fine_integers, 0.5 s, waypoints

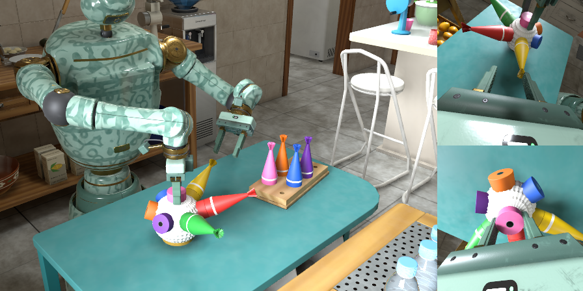R 605 -52 141, -1 0 -100, -83 56 1, 50. L 532 171 180, 33 -67 -66, -90 -44 -1, 55. Base. Camera 1556 -627 803, -72 54 -42, 60 80 0
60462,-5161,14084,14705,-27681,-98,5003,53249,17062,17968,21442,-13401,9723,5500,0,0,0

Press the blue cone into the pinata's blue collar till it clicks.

60510,-5138,14463,4752,-30978,-70,4400,55073,24341,19474,24221,-14796,5966,5500,-9,7,6
